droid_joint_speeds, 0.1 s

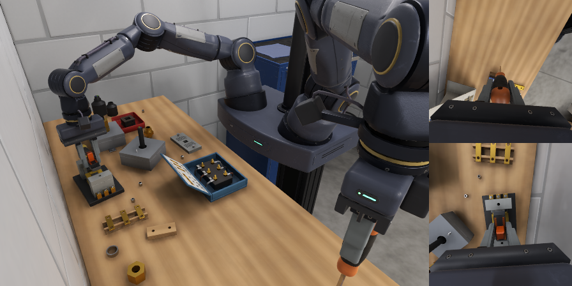R joints 5 69 32 48 -45 75 110, 653 -119 944, -1 10 -99, 100 6 0, 24. L joints 3 42 -66 49 27 91 51, 488 539 1144, 0 0 -100, -98 -21 0, 32. Torso joints 577. Base. Camera 762 628 1425, -49 -69 -53, -81 58 0

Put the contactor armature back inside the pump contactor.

[0.02, 0.05, 0.03, 0.01, -0.05, -0.04, 0.02, 0.87, 0.00, 0.01, 0.00, 0.01, 0.00, -0.02, -0.01, 1.00, 0.006, 0.000, 0.000, 0.00]
